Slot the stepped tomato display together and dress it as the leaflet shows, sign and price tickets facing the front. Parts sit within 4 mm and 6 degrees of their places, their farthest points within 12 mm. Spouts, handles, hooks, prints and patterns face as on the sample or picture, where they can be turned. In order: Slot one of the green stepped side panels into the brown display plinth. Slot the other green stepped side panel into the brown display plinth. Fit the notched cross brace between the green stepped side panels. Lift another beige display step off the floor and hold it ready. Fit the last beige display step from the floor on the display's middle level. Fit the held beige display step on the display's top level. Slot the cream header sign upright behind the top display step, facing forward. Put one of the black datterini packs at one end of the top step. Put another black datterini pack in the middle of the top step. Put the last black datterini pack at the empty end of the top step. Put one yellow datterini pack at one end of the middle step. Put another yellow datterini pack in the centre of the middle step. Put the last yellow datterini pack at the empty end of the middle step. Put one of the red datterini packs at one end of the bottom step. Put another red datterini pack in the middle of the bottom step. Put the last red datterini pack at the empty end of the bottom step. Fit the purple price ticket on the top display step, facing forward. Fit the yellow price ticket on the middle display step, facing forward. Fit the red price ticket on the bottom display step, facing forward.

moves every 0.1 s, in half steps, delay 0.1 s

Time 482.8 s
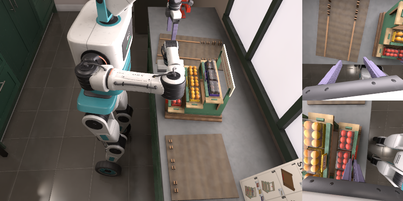C552 R537726449508600500400508505007e527643376 L540699528500600500521500402086e492646583

R500500500
hold
hold
R500488500
R499474498
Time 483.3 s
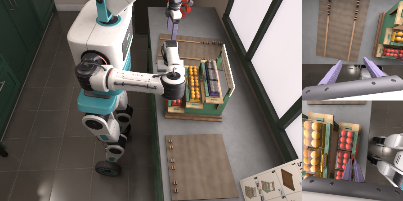C552 R537725449508600500400508505007e527642376 L540699528500600500521500402086e492646583

R499456490
R497444480
R494434462501500502500
R491432444
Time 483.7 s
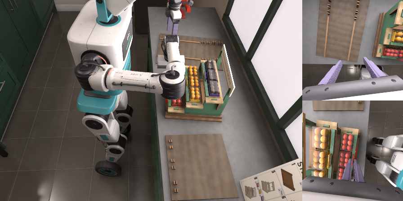C552 R536713444508600500400508505007e525636370 L540699528500600500521500402086e492646583

R488436429499500504500
R485442419499500504540
R486448415499500504540
R485450411499500504540
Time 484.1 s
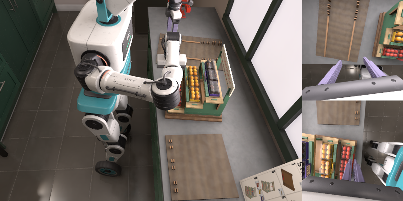C552 R533701429506600501400506505007e519631357 L540699528500600500521500402086e492646583

R483452409499500504540
R483454409497500505540
R485458409497500505540e436490435
R485460411499500504540e433494440
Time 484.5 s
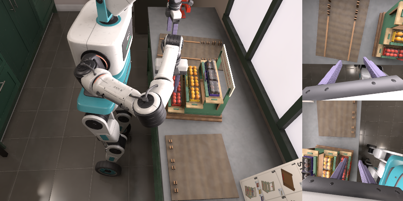C552 R529689407503600501400503505047e503629336 L540699528500600500521500402086e492646583

R486466421499500504540e440500450
R490472434499500504526
R493480454
R496488472
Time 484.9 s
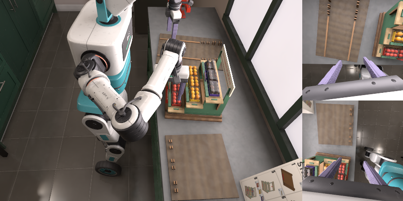C552 R527683392500600501400500505087e491629327 L540699527500600500521500402086e492646583

hold
R499500498498500501500
hold
hold
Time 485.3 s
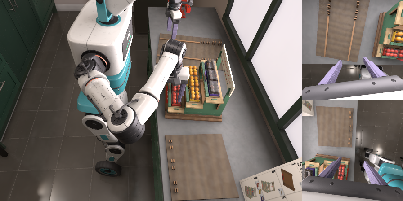C552 R527682391500600500400500505090e490629326 L540699528500600500521500402086e492646583

hold
hold
R500500500
hold
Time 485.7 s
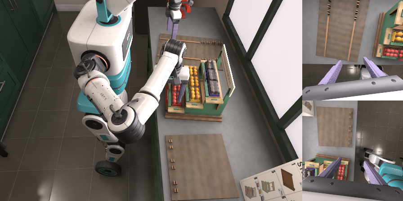C552 R527682391500600500400500505090e490629326 L540699528500600500521500402086e492646583

hold
hold
hold
hold
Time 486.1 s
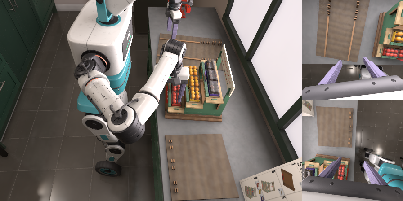C552 R527682391500600500400500505090e490629326 L540698528500600500521500402086e492646583

done
